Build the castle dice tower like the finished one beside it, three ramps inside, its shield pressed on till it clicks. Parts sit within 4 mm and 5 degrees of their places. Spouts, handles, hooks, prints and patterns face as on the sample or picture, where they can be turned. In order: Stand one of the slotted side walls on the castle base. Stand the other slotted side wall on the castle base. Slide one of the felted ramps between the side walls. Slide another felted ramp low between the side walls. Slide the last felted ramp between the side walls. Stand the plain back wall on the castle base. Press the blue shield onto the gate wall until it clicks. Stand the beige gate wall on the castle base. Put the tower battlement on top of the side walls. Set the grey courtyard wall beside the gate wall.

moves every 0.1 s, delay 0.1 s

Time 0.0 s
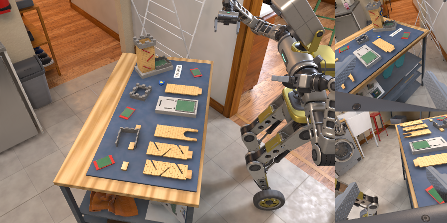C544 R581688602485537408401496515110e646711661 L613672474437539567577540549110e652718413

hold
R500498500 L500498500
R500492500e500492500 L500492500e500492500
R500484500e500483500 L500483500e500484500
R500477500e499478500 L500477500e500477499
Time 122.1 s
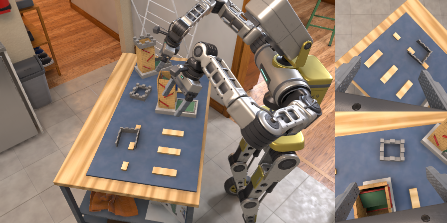C544 R485687529460589521516484597110e554635571 L501662426451586486462493592095e561638373

R468539520497507500500
R471543518497506502500
R474545516496506503500
R478548512496506504500e490522496
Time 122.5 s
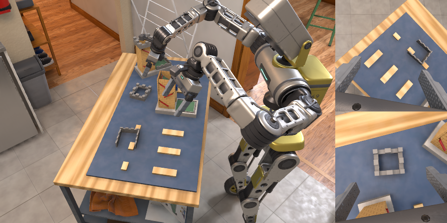C544 R473702536463591521525488596110e550642569 L501662426451586486462493592095e561638373

R482550508496505505500e490522495
R486549504497505505500
R490544502497504505500
R494533500497502504500
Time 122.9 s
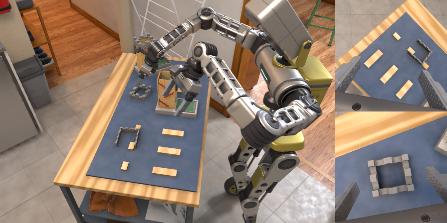C544 R464725540459589518534497594110e545655567 L501662426451586486462493592095e561638373

R497520499498502502500
R499509499
hold
hold
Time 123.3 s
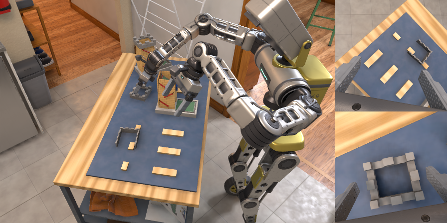C544 R463733540457588517537500593110e544658566 L501662426451586486462493592095e561638373

hold
R498507501
R497514501
R496520501500499500500
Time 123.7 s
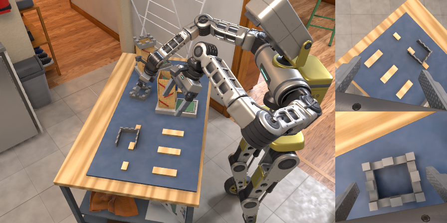C544 R462735541457588517537500593110e543659566 L501662426451586486462493592095e561638373

R495522501
R495519501
R497513501e497505494
R499506500
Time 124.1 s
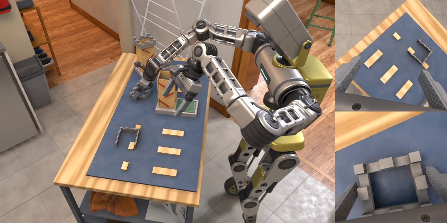C544 R460743541457589517536500593110e542664564 L501662426451586486462493592095e561638373

hold
R500500500
R500500500500500500482
hold
hold
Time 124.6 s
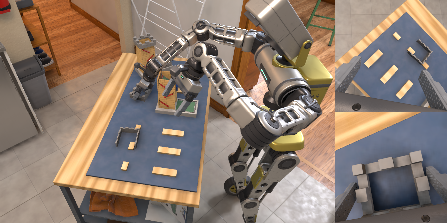C544 R460744541456588517536500593098e541664563 L501662426451586486462493592095e561638373

hold
hold
R500500500500500500493
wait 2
R500493500500501500490 L496504503500501501500
R500485501500502500500 L491510508499503501500
R498473503498507499500 L484520515498505502500
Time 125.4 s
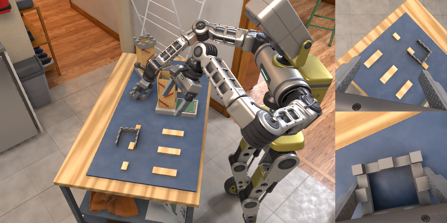C544 R460743541456588517536500593098e541664563 L500663426451586487462493592095e561638373

R498464504497512498500 L477528521498507504500
R500456504496515497500 L473533524498508505500
R504454503496517497500e502476497 L471535526498509506500
R508456502497518497500 L471537528498509506500
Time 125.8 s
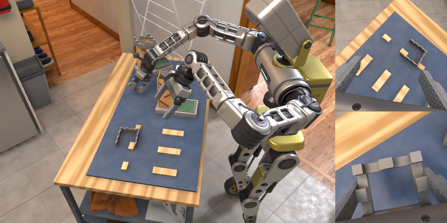C544 R460728543462590520551503586098e542658564 L491674435446583489472494596095e555643378

R511459499498518497500 L471537528498509505500
R514462497499518497500 L471537529498509505500
R517465495500518497500 L471538529498509505500
R520469493500518497500 L472538529498509505500
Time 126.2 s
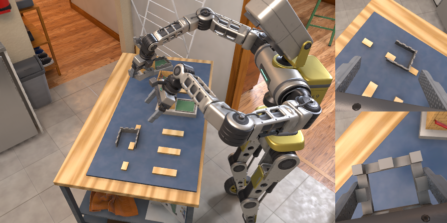C544 R465707542473593527575503566098e543646561 L477693449438578495487496599095e546654390

R522472490500518498500 L472537529498509505500
R523475488501518498500e503482492 L473538529498510504500e491519527
R524478486502518498500 L473537528499510504500
R526481484503518499500 L476533525499508504500
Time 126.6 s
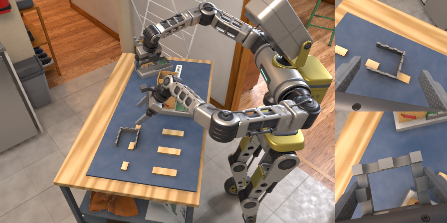C544 R474697538483593532589500546098e544641559 L466708460433575501500498600095e542661399

R527484482503518499500 L481527522499507504500
R528487480503518499500 L487517515499505503500
R527490479503518500500 L493509507500503502500
R527494477503518501500 L497504502
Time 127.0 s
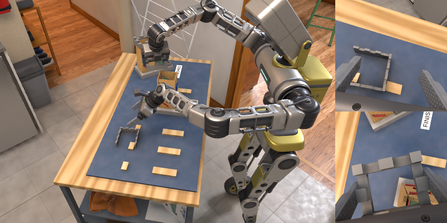C544 R487689529495591541599498516098e544635553 L457720470430571507511500599095e540669410

R527497476503517501500e499491485
R524500477503516501500
R520504480503515501500 L500499500
R512506486502511500500
